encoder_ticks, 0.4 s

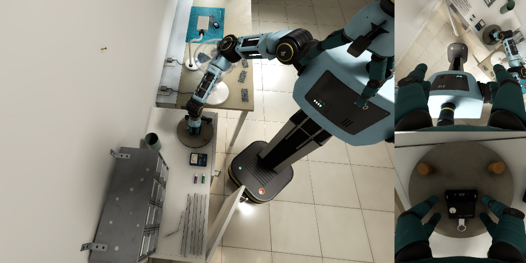R joints 7 61 -39 85 59 -60 -26, 365 -420 842, 0 1 -100, 74 67 1, 75, tips 19 -46 131, 19 46 131, -19 46 131, -19 -46 131. L joints 155 -3 -94 58 -28 115 -17, 281 -56 1550, 0 0 -100, 0 -100 0, 112, tips 19 66 131, 19 -66 131, -19 -66 131, -19 66 131. Torso joints 885. Camera 667 -27 1856, -26 -33 -91, -77 64 -1
2123,2739,1603,3020,2721,1365,1750,75,19,-46,131,19,46,131,-19,46,131,-19,-46,131,3809,2019,979,2702,1731,3359,1854,112,19,66,131,19,-66,131,-19,-66,131,-19,66,131,885

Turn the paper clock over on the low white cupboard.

2126,2718,1596,2991,2710,1379,1740,75,19,-46,131,19,46,131,-19,46,131,-19,-46,131,3809,2019,979,2703,1731,3359,1855,112,19,66,131,19,-66,131,-19,-66,131,-19,66,131,885
